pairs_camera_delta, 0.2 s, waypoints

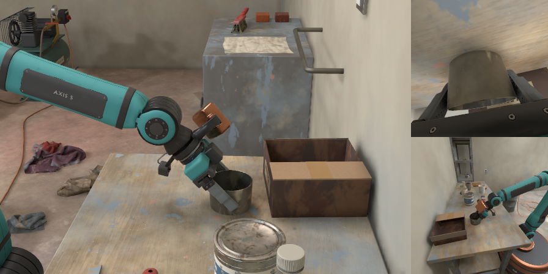R 57 120 1156, 68 69 26, 8 -41 91, 91. Camera 1498, -1 -91 -41

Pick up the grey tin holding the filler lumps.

position x=+0 y=-36 z=-14 rotation rx=+1.8 ry=+0.4 rz=+0.3 grip=-10
